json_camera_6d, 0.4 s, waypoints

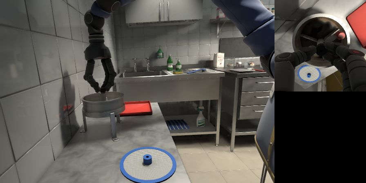R -150 -20 703, 6 97 22, 67 -20 71, 17, tips 0 -21 176, 15 19 178, -15 18 178. Camera 1147, -5 -97 -22
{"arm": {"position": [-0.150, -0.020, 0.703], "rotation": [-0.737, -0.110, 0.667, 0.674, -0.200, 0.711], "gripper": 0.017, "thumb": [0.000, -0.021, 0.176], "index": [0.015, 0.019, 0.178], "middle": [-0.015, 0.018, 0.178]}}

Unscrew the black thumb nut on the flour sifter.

{"arm": {"position": [-0.149, -0.021, 0.702], "rotation": [-0.991, 0.075, -0.110, -0.124, -0.211, 0.970], "gripper": 0.002, "thumb": [0.000, -0.004, 0.169], "index": [0.015, 0.007, 0.173], "middle": [-0.015, 0.006, 0.173]}}
